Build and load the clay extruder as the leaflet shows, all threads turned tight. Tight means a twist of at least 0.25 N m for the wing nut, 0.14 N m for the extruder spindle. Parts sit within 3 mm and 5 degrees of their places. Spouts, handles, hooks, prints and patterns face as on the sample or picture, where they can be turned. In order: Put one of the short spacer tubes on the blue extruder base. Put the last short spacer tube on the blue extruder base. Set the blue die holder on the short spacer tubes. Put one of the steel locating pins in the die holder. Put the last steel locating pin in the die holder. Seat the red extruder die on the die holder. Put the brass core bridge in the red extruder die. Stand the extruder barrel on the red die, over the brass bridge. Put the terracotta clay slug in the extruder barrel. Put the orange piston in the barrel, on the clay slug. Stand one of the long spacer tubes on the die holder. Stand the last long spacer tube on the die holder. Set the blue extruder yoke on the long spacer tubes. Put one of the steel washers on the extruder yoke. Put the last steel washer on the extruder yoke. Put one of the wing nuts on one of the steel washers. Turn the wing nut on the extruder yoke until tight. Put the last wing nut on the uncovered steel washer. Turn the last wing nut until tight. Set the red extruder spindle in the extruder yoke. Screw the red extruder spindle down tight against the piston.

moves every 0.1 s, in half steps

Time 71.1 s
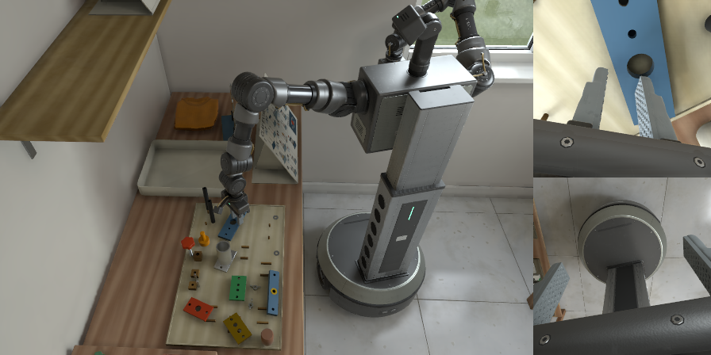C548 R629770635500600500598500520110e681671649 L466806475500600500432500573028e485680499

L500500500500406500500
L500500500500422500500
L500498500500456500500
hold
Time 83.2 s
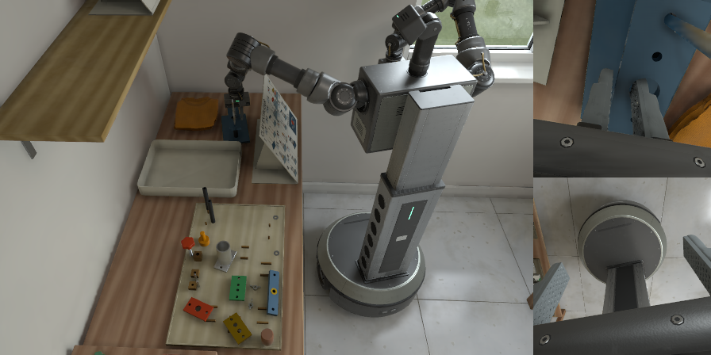C548 R629770635500600500598500520110e681671649 L460800617500600499401500486022e475688572

hold
hold
hold
L500484498
L500464500
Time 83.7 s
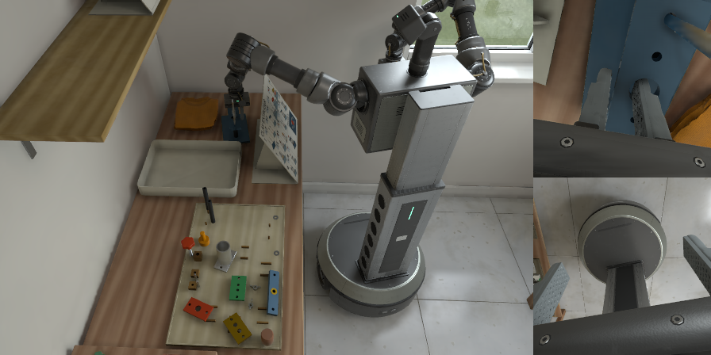C548 R629770635500600500598500520110e681671649 L460799616500600499401500486022e475688572

L500436500
L500412498
L501394492500504500500e523432470
L500388482498508500500
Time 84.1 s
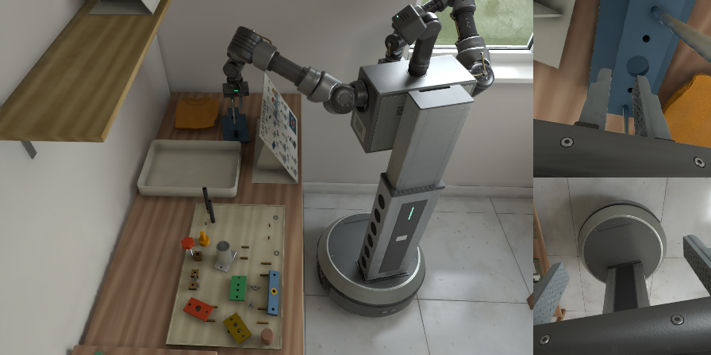C548 R629770635500600500598500520110e681671649 L460783616500600499401500487022e478678567

L497388466496512500500
L493396449494514499500
L491408431492514499500
L488420414492514499500
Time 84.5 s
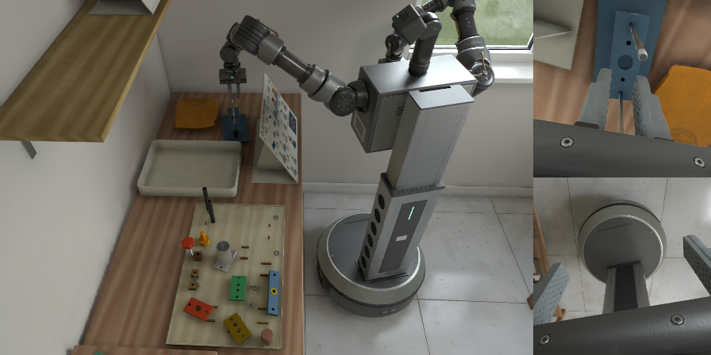C548 R629770635500600500598500520110e681671649 L459762607500600496400500496022e483665556

L488436400492514499500
L486448390494516499500
L485464384494516499500e524470420
L485476382494516501500
